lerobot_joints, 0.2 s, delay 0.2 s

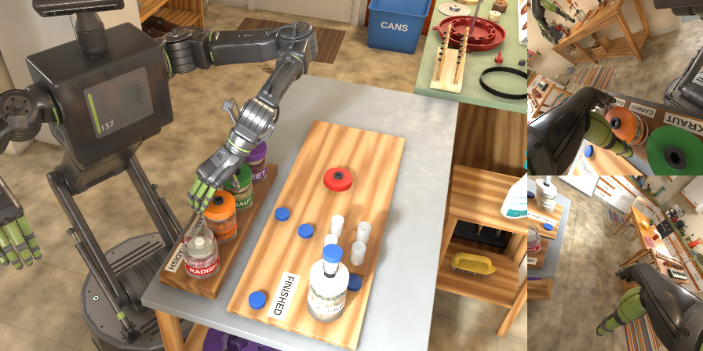R joints 53 83 -11 128 87 -98 39, 360 -352 281, 0 0 -100, 100 0 0, 96, tips 15 -12 123, 21 106 124, 4 106 125, -13 107 122, -28 104 102. L joints 104 41 -101 107 124 -56 -44, 396 55 151, 0 1 -100, 18 98 1, 94, tips 14 8 124, 21 -98 126, 4 -102 125, -13 -102 122, -28 -101 104. Torso joints 376. Base. Camera 1112 -414 991, -56 48 -68, 65 76 0
{"right_j1.pos": 52.7, "right_j2.pos": 82.8, "right_j3.pos": -11.5, "right_j4.pos": 127.6, "right_j5.pos": 87.2, "right_j6.pos": -97.7, "right_j7.pos": 39.1, "right_grip.pos": 100, "right_thumb_x.pos": 14.9, "right_thumb_y.pos": -12.0, "right_thumb_z.pos": 123.1, "right_index_x.pos": 21.1, "right_index_y.pos": 105.6, "right_index_z.pos": 124.2, "right_middle_x.pos": 3.9, "right_middle_y.pos": 106.3, "right_middle_z.pos": 125.3, "right_ring_x.pos": -12.5, "right_ring_y.pos": 106.7, "right_ring_z.pos": 121.6, "right_little_x.pos": -28.2, "right_little_y.pos": 104.4, "right_little_z.pos": 102.2, "left_j1.pos": 103.8, "left_j2.pos": 40.6, "left_j3.pos": -101.4, "left_j4.pos": 107.1, "left_j5.pos": 124.0, "left_j6.pos": -56.1, "left_j7.pos": -44.3, "left_grip.pos": 97, "left_thumb_x.pos": 14.5, "left_thumb_y.pos": 8.5, "left_thumb_z.pos": 124.1, "left_index_x.pos": 20.7, "left_index_y.pos": -98.3, "left_index_z.pos": 126.5, "left_middle_x.pos": 3.9, "left_middle_y.pos": -101.9, "left_middle_z.pos": 124.9, "left_ring_x.pos": -12.8, "left_ring_y.pos": -102.3, "left_ring_z.pos": 121.6, "left_little_x.pos": -28.0, "left_little_y.pos": -101.4, "left_little_z.pos": 103.9, "t1.pos": 376.1, "forward.pos": 0.0, "left.pos": 0.0, "turn_left.pos": 0.0}

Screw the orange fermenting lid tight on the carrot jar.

{"right_j1.pos": 52.1, "right_j2.pos": 83.3, "right_j3.pos": -11.4, "right_j4.pos": 127.7, "right_j5.pos": 87.3, "right_j6.pos": -97.0, "right_j7.pos": 39.1, "right_grip.pos": 100, "right_thumb_x.pos": 14.9, "right_thumb_y.pos": -12.0, "right_thumb_z.pos": 123.1, "right_index_x.pos": 21.1, "right_index_y.pos": 105.6, "right_index_z.pos": 124.3, "right_middle_x.pos": 3.9, "right_middle_y.pos": 106.3, "right_middle_z.pos": 125.3, "right_ring_x.pos": -12.6, "right_ring_y.pos": 106.7, "right_ring_z.pos": 121.6, "right_little_x.pos": -28.2, "right_little_y.pos": 104.3, "right_little_z.pos": 102.2, "left_j1.pos": 102.2, "left_j2.pos": 40.6, "left_j3.pos": -102.8, "left_j4.pos": 107.6, "left_j5.pos": 122.4, "left_j6.pos": -54.0, "left_j7.pos": -45.0, "left_grip.pos": 98, "left_thumb_x.pos": 14.5, "left_thumb_y.pos": 8.6, "left_thumb_z.pos": 124.4, "left_index_x.pos": 20.8, "left_index_y.pos": -101.7, "left_index_z.pos": 125.3, "left_middle_x.pos": 3.9, "left_middle_y.pos": -101.8, "left_middle_z.pos": 124.9, "left_ring_x.pos": -12.8, "left_ring_y.pos": -102.5, "left_ring_z.pos": 121.4, "left_little_x.pos": -27.7, "left_little_y.pos": -101.0, "left_little_z.pos": 103.8, "t1.pos": 377.4, "forward.pos": -0.1, "left.pos": -0.1, "turn_left.pos": 0.0}
